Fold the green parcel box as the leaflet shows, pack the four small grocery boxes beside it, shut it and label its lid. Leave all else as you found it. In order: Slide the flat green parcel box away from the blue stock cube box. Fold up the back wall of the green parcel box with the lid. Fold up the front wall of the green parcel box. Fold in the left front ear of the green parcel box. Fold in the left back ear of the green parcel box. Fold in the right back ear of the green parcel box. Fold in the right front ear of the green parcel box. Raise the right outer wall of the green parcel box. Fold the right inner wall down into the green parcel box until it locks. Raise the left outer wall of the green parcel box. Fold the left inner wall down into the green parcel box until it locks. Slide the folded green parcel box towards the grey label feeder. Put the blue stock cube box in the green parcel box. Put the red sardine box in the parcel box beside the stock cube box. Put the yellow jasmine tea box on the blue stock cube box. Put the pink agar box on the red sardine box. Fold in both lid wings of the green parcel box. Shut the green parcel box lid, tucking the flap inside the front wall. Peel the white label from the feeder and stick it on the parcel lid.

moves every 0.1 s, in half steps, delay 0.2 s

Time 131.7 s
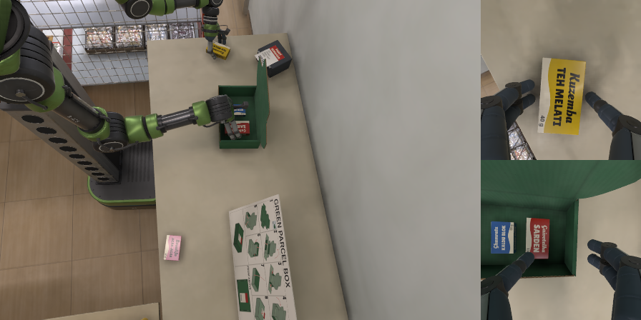C572 R519788379534593487517480403078t500452646i512547647m488547647e419735348 L505819492526596489461500408071t500544646i512455647m488456647e430730473

R448470383471466491500t500498500 Lt500495500i500505500m500505500
R445474383472464493500 Lt500495500i500505500m500505500
R443482382473464494500 Lt500495500i500505500m500505500
R442496383475464498500 Lt500495500i500505500m500505500
R439510383474466501500 Lt500499500i500505500m500501500
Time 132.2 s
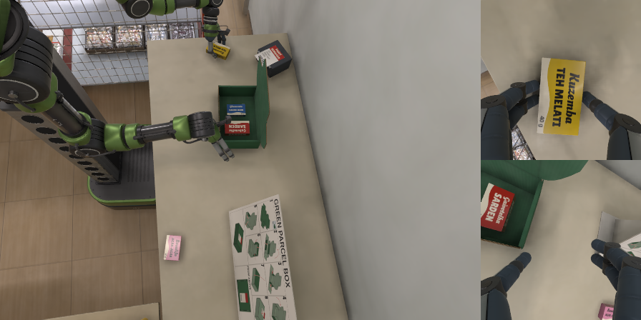C572 R509781354545587479538460417087t500447646i512552647m488552647e405736345 L505819492526596489461500408057t500536646i512462647m488463647e430730473

R439520386477466504500 Lt500497499i500502499m500502499
R439526386478466506500 L499492499t500494498i500504499m500505499
R439528386477466507500 L499464499t500490498i500506499m500507499
R438528384477466507500 L499432496
R436528386480466510500 L501410480503496500500i500507499m500508499
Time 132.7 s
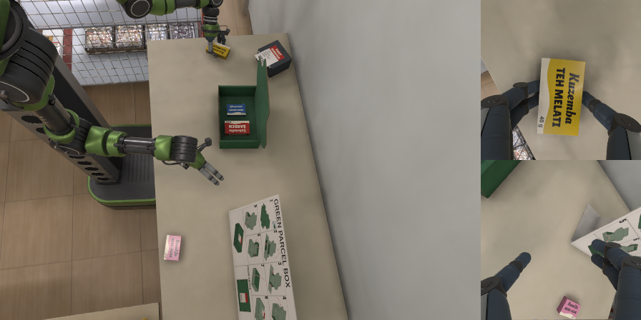C572 R497783330551583477557448437087t500447646i512552647m488552647e394735347 L505819492526596489461500408052t500534645i512465647m488465647e430730473

R432528387485464513500 L504406459503492500500
R427530391489464518500 L509418428506486500500
R426528392492464521500 L514432405508482501500
R424528393493466525500 L517444386510480499500
R424528393494466527500 L520448381510478499500
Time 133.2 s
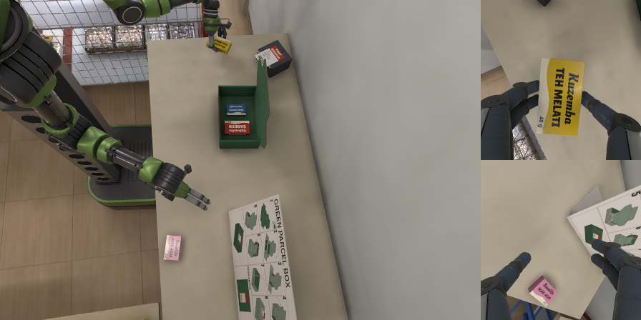C572 R483788306551584480575446461087t500447646i512552647m488552647e393735352 L506803486526596492464502407051t500533645i512465647m488465647e423733467

R423528395494466527500 L520452378504478499500
R423528395494464527500 L520456378499476499500
R423528395494464527500 L523466378492476497500
R428526401494466524500 L526474378489478496500
R447518432496478517500 L530486377490480498500
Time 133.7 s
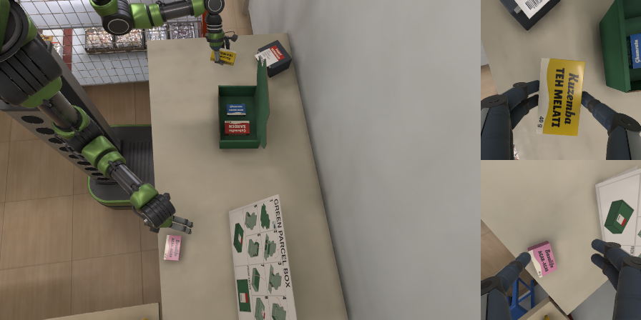C572 R467794284539591488590459485087t500447646i512552647m488552647e401736349 L510792462526597502480508402051t500533645i512465647m488465647e415735458

R471510464498488510500 L533494377493484498500
L534500376494484500500
L536504377495486497500
R497500500499500501500 L534506379496486498500
L532504386496488498500
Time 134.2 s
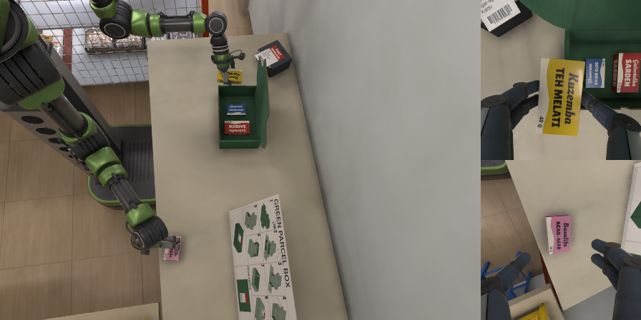C572 R457798270530595492595470500087t500447646i512552647m488552647e406736344 L517789435527596501495503400051t500533645i512465647m488465647e417735455

L521502418496490498500
R499498501 L511500458
hold
hold
hold
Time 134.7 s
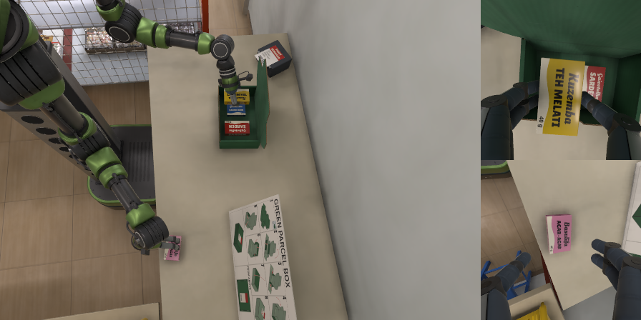C572 R457798270530595491595470500087t500447646i512552647m488552647e406736344 L523790414527596501503500400051t500533645i512465647m488465647e423733450

hold
L499498501
L499498501
L498498504
hold
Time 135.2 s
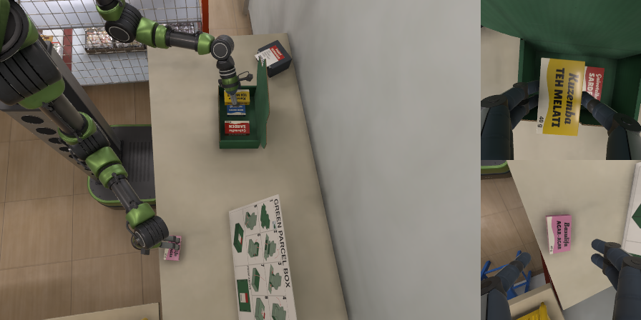C572 R457798270530595491595470500087t500447646i512552647m488552647e406736344 L524790414528596501503500400051t500533645i512465647m488465647e423733450

hold
hold
hold
R509520495512500508500t500501500m500499500 L500534500
R520540490523502517500t500505500i500497500m500497500 L503568500
R529556485533502525500i500496500m500496500 L503590500
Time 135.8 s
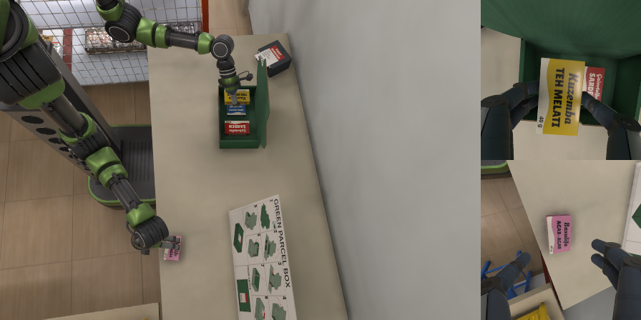C572 R457798270530595491595470500087t500447646i512552647m488552647e406736344 L524790414528596501503500400051t500533645i512465647m488465647e423733450

R531558483535502528500t500505500m500495500 L506582500
R528560489534502526500t500504500i500496500m500495500 L501568501
R522558494533502525500i500496500m500496500 L499552501
R513560502530502522500i500499500m500499500 L497544503
R508554506524500518500t500505500i500497500m500496500 L497538503
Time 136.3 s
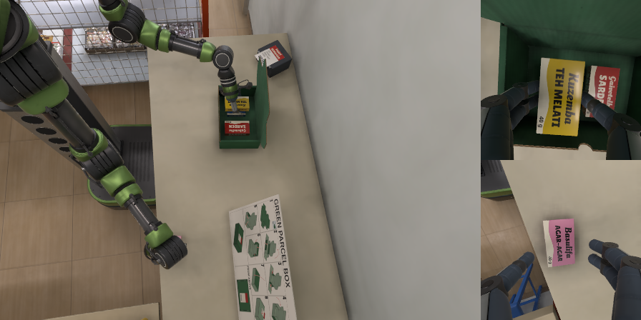C572 R463809268514598512599486494077t500453646i512548647m488547647e419733327 L525805414527596501503500400051t500533645i512465647m488465647e426732449

R502538509516500512500t500501500i500499500m500499500 L497526503
Rt500504500i500496500m500496500
R498504504t500498500i500499500m500501500
Rt500504500i500497500m500496500 Lt500494499i500505499m500506499
Rt500505500i500495500m500495500 L497498503t500498500i500502500m500502500
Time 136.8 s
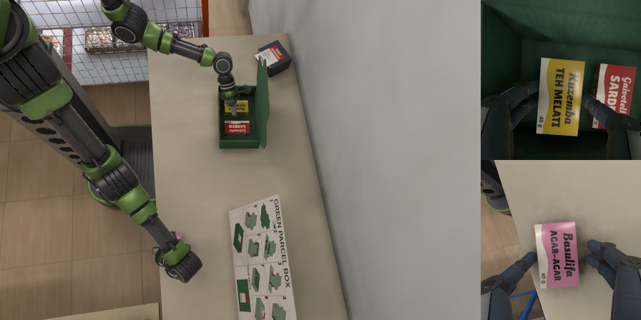C572 R465819269502596528600500493070t500457646i512545647m488543647e432726312 L525813414528596501503500400051t500533645i512465647m488465647e428732449

Rt500505500 Lt500501500i500499500m500499500
Rt500505500i500495500m500495500 Lt500502500i500498500m500498500
Rt500505500i500495500m500495500 Lt500503500i500496500m500497500
Rt500505500i500495500m500495500 Lt500504500i500496500m500496500
Rt500505500i500495500m500495500 Lt500506500i500496500m500495500
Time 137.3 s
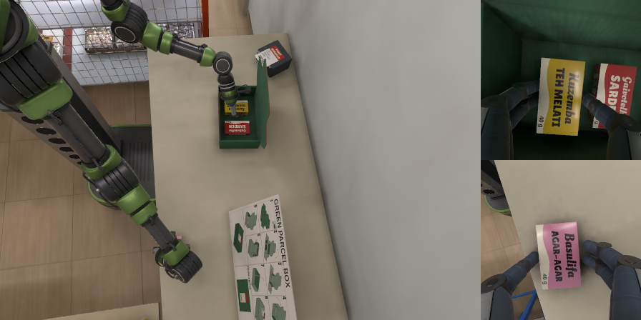C572 R465819269502596528600500493060t500462646i512539647m488538647e432726311 L525813414528596501503500400054t500535645i512464647m488464647e428732449

Rt500502500i500495500m500495500 Lm500497500
Rt500502499i500498499m500498499
Rt500506498i500496499m500496499
Rt500510498i500494499m500494499
hold
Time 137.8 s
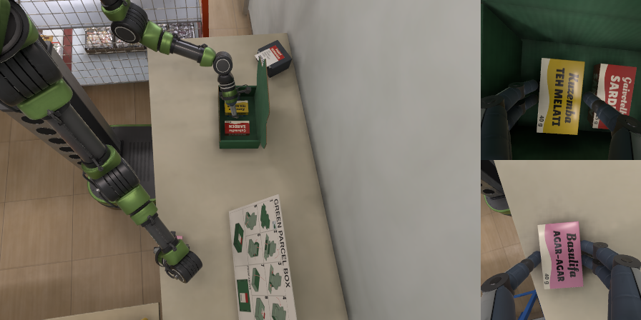C572 R465819269502596528600500493052t500465646i512534647m488534647e432726312 L525813414528596501503500400065t500541645i512459647m488459647e428732449

Ri500493499m500493499
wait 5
L499492501
L499456501
L496414504500502500500t500497500i500503500m500503500
L491384516500506494500t500496500
R497496503499500499500 L481384536498510489500i500503500m500503500
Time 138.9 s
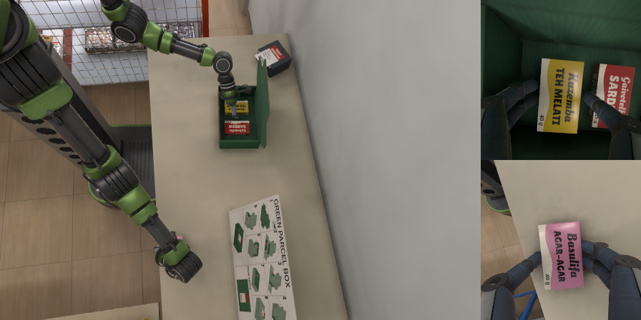C572 R465819269502596528600500493050t500467645i512535647m488535646e432726311 L525811414528596501503500400065t500542645i512459647m488459647e428732449

R493480504489500491500 L469408562496516480500
R488460505478500482500 L460434584495522473500t500499500i500502500m500502500
R484442506467502475500 L453458601493528468500t500495500i500505500m500505500
R484434512464502471500 L452468609494530466500i500505500m500505500
R493434525465508470500 L461480612494532466500t500495500i500505500m500505500
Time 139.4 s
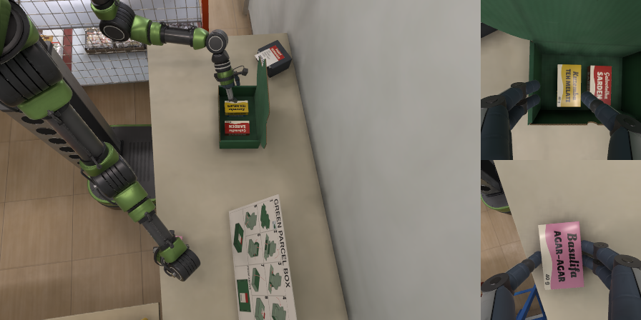C572 R464817269506597523600495493050t500467645i512535647m488535646e427729317 L521790422537593496495498400058t500538645i512462647m488462647e415735453

R506438537468512470500 L469488610494532466500t500499500i500501500m500501500
R512454535477512477500 L482494583496524474500t500496500i500503500m500503500
L490498546t500499500i500502500m500502500
Lt500498500
Li500502500m500502500
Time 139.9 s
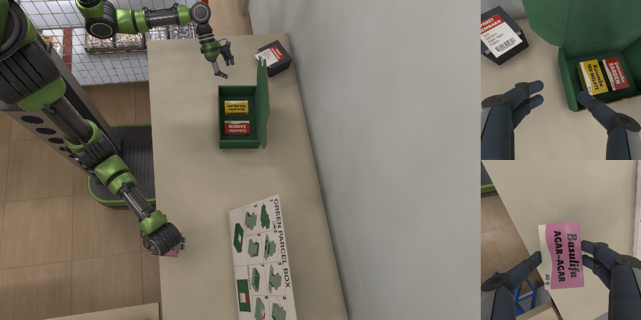C572 R464804273527596498596473491050t500467645i512535647m488535646e411736338 L513785445556581481472497404048t500533645i512467647m488468647e403736455

Lt500497500i500502500m500503500
Lt500499500i500501500m500501500
Lt500501500
R497498503 Lt500501500
R496498504
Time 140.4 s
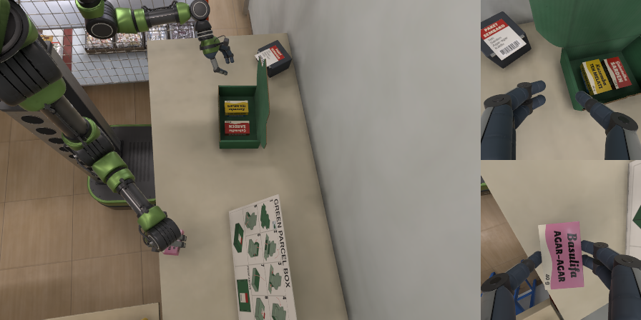C572 R465803274529596496595471490050t500467645i512535647m488535646e409736339 L513785446557580480470498405042t500530645i512470647m488471647e402736455

L499500501
hold
hold
R520490538499514490500 L492504539497510487500
R542480575498526483500 L484512576494520476500
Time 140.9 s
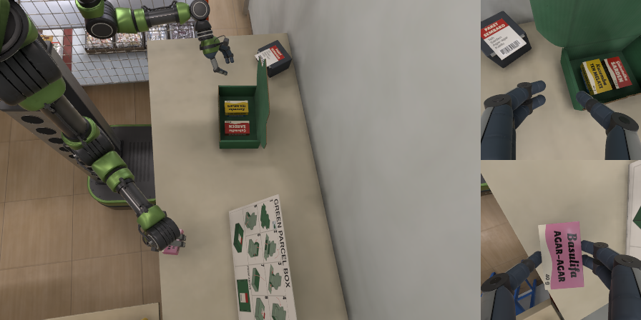C572 R464803274529596496595471490050t500467645i512535647m488535646e409736340 L513785446557580480470498405043t500531645i512470647m488470647e402736455

R559474606496536477500 L474524600489528467500
R563470613497538476500 L467530599489528467500
R564472614497538476500 L475524568492520475500
R564472614500538476500 L484512533
R563474613503540476500
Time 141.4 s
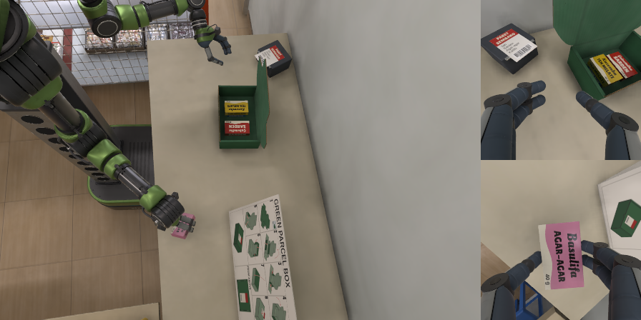C572 R474799291539591487587459472050t500467645i512535647m488535646e403736347 L509789462567567467456499410043t500531645i512470647m488470647e404736457

R561472611507540478500
R557470613514538482500
R554468615519536486500
R554468618522536486500
R552468619523536487500 L499500501
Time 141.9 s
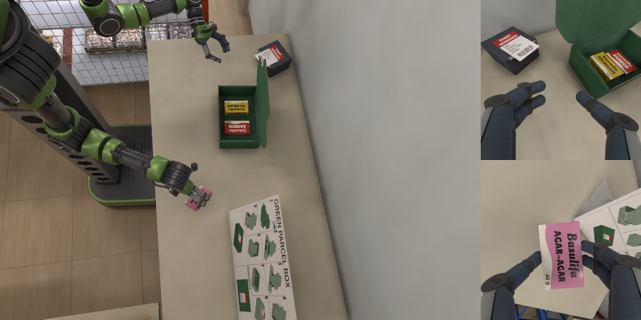C572 R488793314546586477569449448050t500467645i512535647m488535646e394735349 L508790464568564464453500412043t500531645i512470647m488470647e405736458

R554466618523536487500
R552466617523536487500
R552472617525536489500
R552478619527534492500
R555488619528534499500
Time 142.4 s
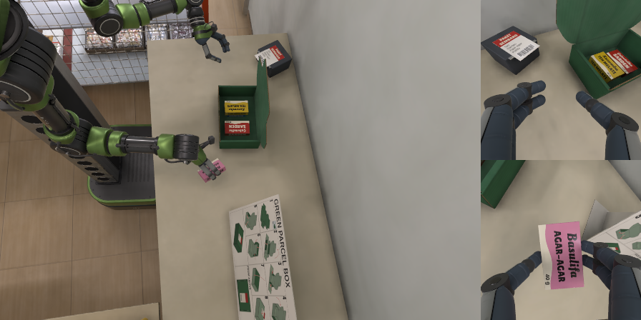C572 R499786339547585477547454425050t500467645i512535647m488535646e395735346 L508790464568564465453500411043t500531645i512470647m488470647e405736458

R555500619531532505500
R557508618533532511500
R558512617535532512500
R558514617533532513500
R558514617533530513500
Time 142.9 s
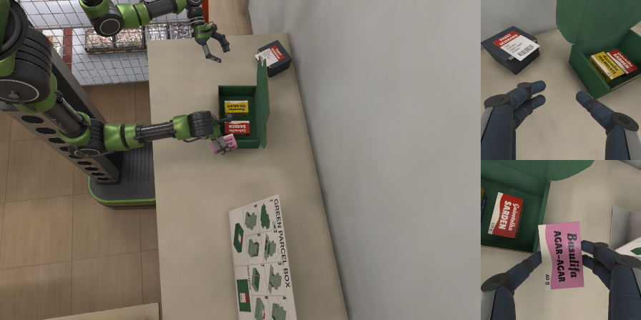C572 R511786365541590484526472408050t500467645i512535647m488535646e405736345 L508790464568564465454500411043t500531645i512470647m488470647e405736458

R555514617533530513500
R553512611533528513500
R536508577524520509500
R520504541
R506500510506504500500
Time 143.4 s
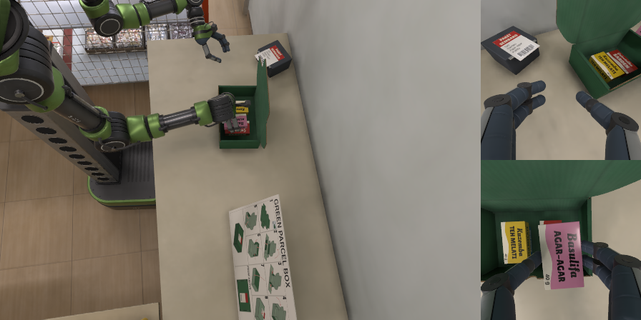C572 R522789390529596498506496400050t500467645i512535647m488535646e422734349 L508790464568564465453500411043t500531645i512470647m488470647e405736457

hold
hold
R499498499 L499498499
hold
L500498497
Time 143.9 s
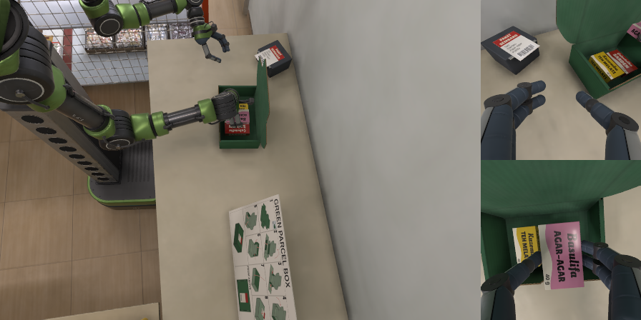C572 R524790393528596501503500400050t500467645i512535647m488535646e426734351 L508790464568564465453500411043t500531645i512470647m488470647e405736457

R500500497 L500498497
hold
hold
hold
R501528499 L499498499
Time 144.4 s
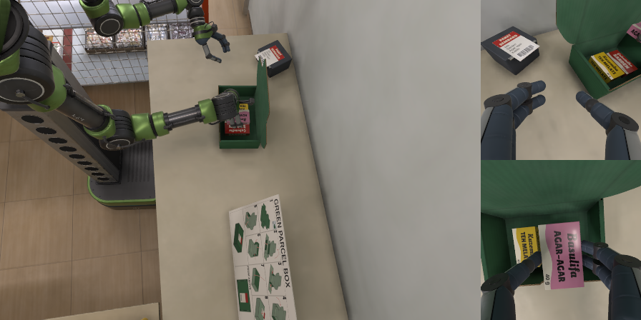C572 R524790393528596501503500400050t500467645i512535647m488535646e426734351 L509790464568564464453500411043t500531645i512470647m488470647e405736457

R503560497
R504582499
R504582499
R501566499
R499552499
R497540500
